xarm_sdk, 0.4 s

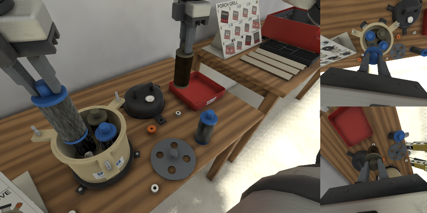R 480 -330 304, -1 1 -100, -99 14 1, 23. L 395 31 345, 17 -4 -99, -26 -96 0, 23. Base. Camera 112 -39 508, 62 -34 -71, -48 -88 0
right.set_servo_cartesian([479.7, -330.0, 304.1, 179.5, 0.3, -97.8])
right.set_gripper_position(176)
left.set_servo_cartesian([394.5, 31.1, 344.8, -179.7, -9.9, -15.3])
left.set_gripper_position(175)
base.move(0.0, 0.0, 0.0)

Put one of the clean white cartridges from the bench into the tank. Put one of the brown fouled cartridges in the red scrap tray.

right.set_servo_cartesian([504.3, -433.8, 247.6, 179.8, 0.2, -100.6])
right.set_gripper_position(1)
left.set_servo_cartesian([394.8, 31.6, 345.5, -179.7, -9.9, -15.3])
left.set_gripper_position(0)
base.move(0.1, -0.1, 0.0)
